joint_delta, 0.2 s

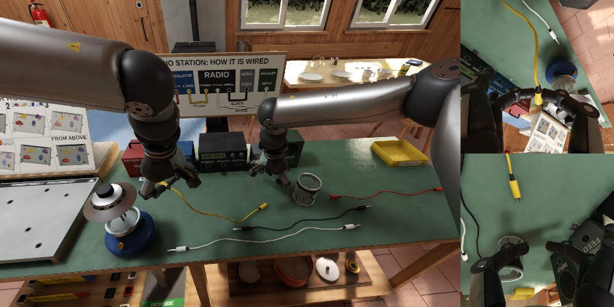R joints 112 23 -125 92 -70 5 127, 613 -211 90, 18 -20 -96, 88 48 7, 24, tips 0 -22 129, 23 102 129, 0 20 130, -23 103 129. L joints 133 22 -113 119 -76 19 139, 479 120 236, 22 15 -96, -73 68 -6, 7, tips 0 15 128, 23 -76 146, 0 -10 131, -23 -76 146. Torso joints 698. Base. Camera 140 -8 615, 77 -7 -64, -9 -100 0

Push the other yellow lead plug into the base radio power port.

R482498497493511486499500t500500500i500500500m500500500 L486514482483519473405493t500492495i500499500m500512494r500499500 B500500500
